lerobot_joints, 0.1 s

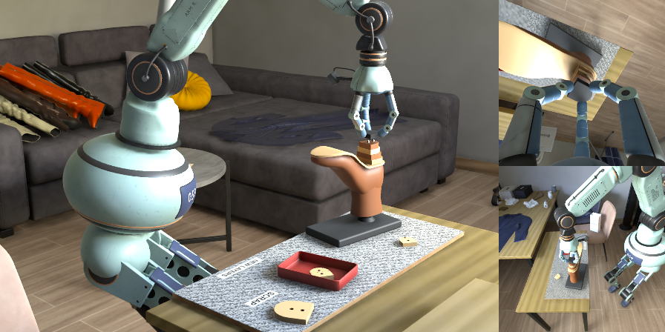R joints 11 19 94 2 57 -57, 482 -95 247, -1 0 -100, 70 71 -1, 31, tips 0 -23 147, 19 11 146, -22 13 147. Torso joints 150. Base. Camera 446 -1724 636, -14 95 -28, 99 14 -1
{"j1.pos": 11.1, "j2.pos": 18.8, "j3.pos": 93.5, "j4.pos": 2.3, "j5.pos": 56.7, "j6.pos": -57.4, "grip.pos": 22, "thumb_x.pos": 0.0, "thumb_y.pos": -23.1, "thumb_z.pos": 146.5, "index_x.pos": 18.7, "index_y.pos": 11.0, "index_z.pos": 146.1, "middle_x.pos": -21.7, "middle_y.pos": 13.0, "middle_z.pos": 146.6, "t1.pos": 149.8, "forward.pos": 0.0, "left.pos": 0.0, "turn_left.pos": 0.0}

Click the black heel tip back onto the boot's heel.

{"j1.pos": 11.1, "j2.pos": 18.9, "j3.pos": 93.6, "j4.pos": 2.3, "j5.pos": 56.6, "j6.pos": -57.7, "grip.pos": 11, "thumb_x.pos": 0.0, "thumb_y.pos": -16.9, "thumb_z.pos": 144.3, "index_x.pos": 12.5, "index_y.pos": 7.2, "index_z.pos": 143.4, "middle_x.pos": -13.8, "middle_y.pos": 8.0, "middle_z.pos": 143.6, "t1.pos": 149.9, "forward.pos": 0.0, "left.pos": 0.0, "turn_left.pos": 0.0}
